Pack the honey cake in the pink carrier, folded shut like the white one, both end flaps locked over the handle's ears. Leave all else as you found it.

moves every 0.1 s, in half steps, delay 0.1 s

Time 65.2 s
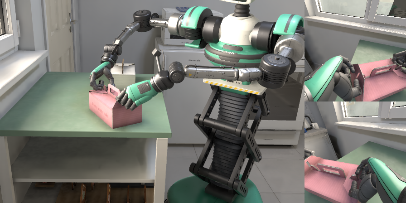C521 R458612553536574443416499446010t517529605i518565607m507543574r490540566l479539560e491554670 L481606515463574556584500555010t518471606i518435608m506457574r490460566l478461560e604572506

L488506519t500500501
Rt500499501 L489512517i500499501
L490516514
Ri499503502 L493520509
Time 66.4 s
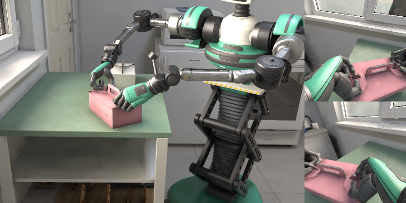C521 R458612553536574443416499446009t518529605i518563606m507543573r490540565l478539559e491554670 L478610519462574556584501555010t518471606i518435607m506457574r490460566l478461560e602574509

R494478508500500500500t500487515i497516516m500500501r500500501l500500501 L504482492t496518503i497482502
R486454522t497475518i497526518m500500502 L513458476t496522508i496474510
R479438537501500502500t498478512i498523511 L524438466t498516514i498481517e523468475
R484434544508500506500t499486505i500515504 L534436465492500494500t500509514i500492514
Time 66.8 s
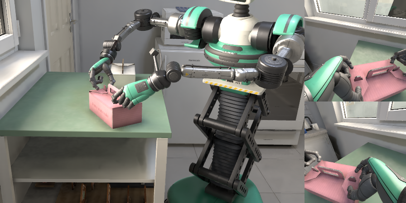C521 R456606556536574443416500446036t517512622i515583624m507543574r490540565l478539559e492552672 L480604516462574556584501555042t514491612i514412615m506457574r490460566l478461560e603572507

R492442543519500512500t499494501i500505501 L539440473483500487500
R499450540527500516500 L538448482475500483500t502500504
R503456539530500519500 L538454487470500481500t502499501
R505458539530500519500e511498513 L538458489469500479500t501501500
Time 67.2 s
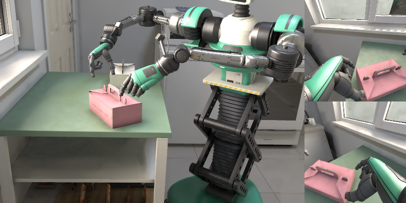C521 R454595566529584454416500446049t516503625i515591626m507543574r490540566l478539559e497549677 L488593511469583545583501555048t516496624i515409625m506457574r490460566l478461560e608562502

R504460537529500517500 L537460489471500478500t499501500
R504474524519500512500 L523474492480500486500
R501492510
hold
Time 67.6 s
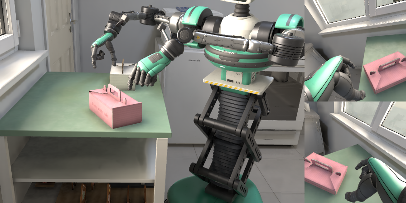C521 R455589572519593469416499446050t515503625i515591626m507543574r490540566l478539559e499548680 L494587508479593530583501555049t515497624i515409625m506457574r490460566l478461560e610552501

hold
hold
R502498499 L503498501
hold
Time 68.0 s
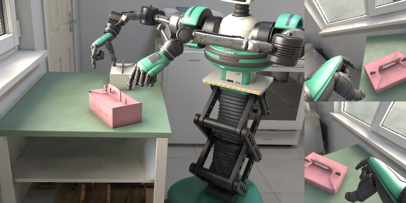C521 R455589572519593469416499446050t515503625i515591626m507543574r490540566l478539559e499548680 L494587508479593530583501555049t515497624i515409625m506457574r490460566l478461560e610552501

R502498499
R502498499
hold
L500500500
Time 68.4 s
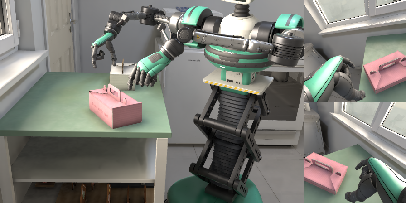C521 R455589572519593469416499446050t515503625i515591626m507543574r490540566l478539559e499548680 L494587508479593530583501555049t515497624i515409625m506457574r490460566l478461560e610552501

hold
hold
hold
hold
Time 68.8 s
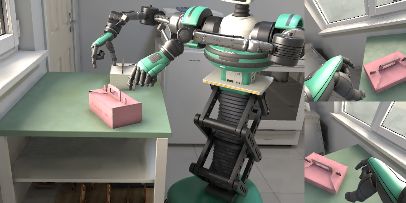C521 R455589572519593469416499446050t515503625i515591626m507543574r490540566l478539559e499548680 L494587508479593530583501555049t515497624i515409625m506457574r490460566l478461560e610552501

done
